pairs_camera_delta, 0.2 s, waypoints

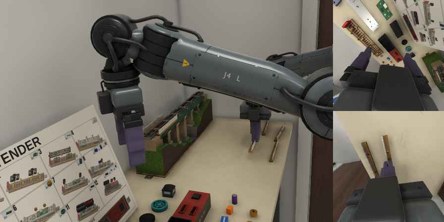R 305 90 1125, 9 95 31, -91 -5 42, 1. L -68 69 623, 9 95 31, -31 -27 91, 94. Base. Camera 516, -9 -95 -31

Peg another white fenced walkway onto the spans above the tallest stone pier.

R: position x=-42 y=-27 z=+12 rotation rx=+0.0 ry=+0.0 rz=-0.1 grip=-1 | L: position x=+0 y=+0 z=+0 | base forward=+0 left=+0 turn_left=+0.0
